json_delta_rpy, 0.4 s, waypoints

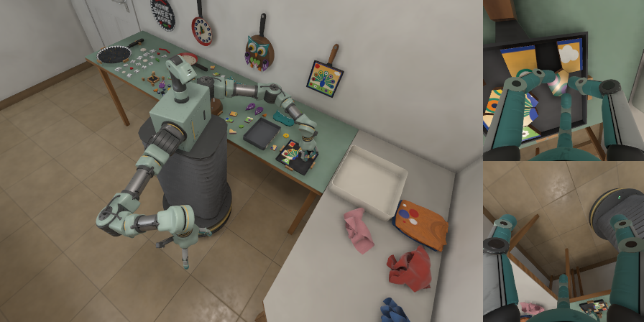R 312 -539 204, 0 0 -100, -31 95 0, 142, tips 0 -82 147, 71 41 147, -71 41 147. L 686 213 29, 26 2 -96, 95 14 26, 29, tips 0 16 143, 24 -8 146, -24 -8 146. Base. Camera 551 -760 1128, -16 58 -80, 94 33 5

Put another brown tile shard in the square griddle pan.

{"right": {"position": {"x": 0.0, "y": 0.1, "z": 0.1}, "index": {"index_x": -0.1, "index_y": 0.0, "index_z": 0.0}, "middle": {"middle_x": 0.1, "middle_y": 0.0, "middle_z": 0.0}}, "left": {"position": {"x": 2.5, "y": 0.0, "z": 0.3}, "grip": 0.23, "thumb": {"thumb_x": 0.0, "thumb_y": 12.1, "thumb_z": 3.0}, "index": {"index_x": 0.0, "index_y": -3.9, "index_z": 0.0}, "middle": {"middle_x": 0.0, "middle_y": -3.9, "middle_z": 0.0}}}
